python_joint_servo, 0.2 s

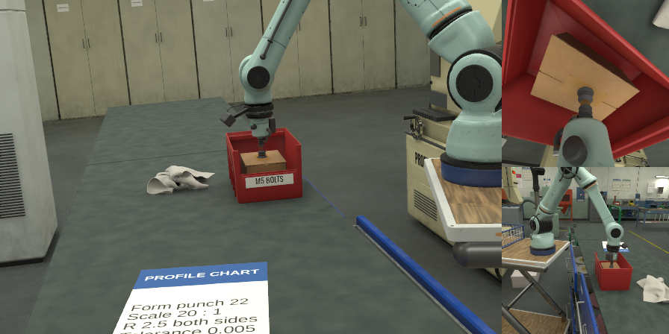R joints 31 35 24 119 -27 31 -51, 731 -227 73, 0 0 -100, 89 -46 0, 40. Camera 475 1224 406, 19 -95 -23, -98 -17 -7
arm.servo_j([0.548, 0.611, 0.413, 2.077, -0.471, 0.538, -0.886])
arm.gripper.move(0.040)

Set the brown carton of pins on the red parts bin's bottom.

arm.servo_j([0.562, 0.590, 0.432, 2.072, -0.454, 0.565, -0.900])
